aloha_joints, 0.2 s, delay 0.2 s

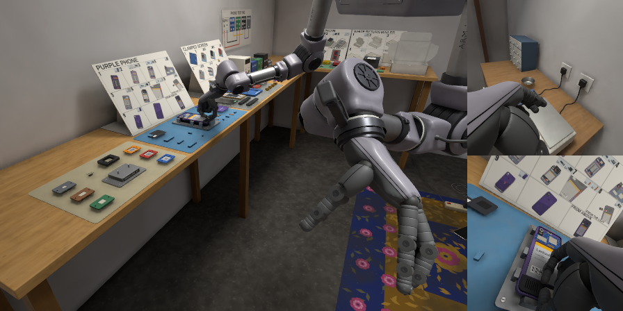R joints -17 27 98 -5 -63 70, 358 -489 32, 0 7 -100, 56 -82 -6, 0, tips 15 35 108, 22 56 109, 5 44 74, -11 40 66, -27 38 60. L joints -9 3 116 -46 -91 126, 386 430 206, 60 28 -75, 47 -88 5, 96, tips 15 12 123, 26 -105 124, 5 -106 125, -16 -106 122, -40 -102 103. Torso joints 781. Base. Camera 586 612 457, -26 -84 -48, -95 30 -1
[-0.153, 0.059, 2.032, -0.798, -1.592, 2.206, 1.00, 0.015, 0.012, 0.123, 0.026, -0.105, 0.124, 0.005, -0.106, 0.125, -0.016, -0.106, 0.122, -0.040, -0.102, 0.103, -0.303, 0.471, 1.717, -0.085, -1.103, 1.230, 0.00, 0.015, 0.035, 0.108, 0.022, 0.056, 0.109, 0.005, 0.044, 0.074, -0.011, 0.040, 0.066, -0.027, 0.038, 0.060, 0.781, 0.000, 0.000, 0.000]

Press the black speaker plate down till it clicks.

[-0.154, 0.061, 2.032, -0.797, -1.593, 2.206, 1.00, 0.015, 0.012, 0.123, 0.026, -0.105, 0.124, 0.005, -0.106, 0.125, -0.016, -0.106, 0.122, -0.040, -0.102, 0.103, -0.295, 0.456, 1.686, -0.087, -1.083, 1.218, 0.00, 0.015, 0.037, 0.108, 0.022, 0.054, 0.109, 0.005, 0.044, 0.074, -0.011, 0.040, 0.066, -0.027, 0.037, 0.060, 0.781, 0.000, 0.000, 0.000]
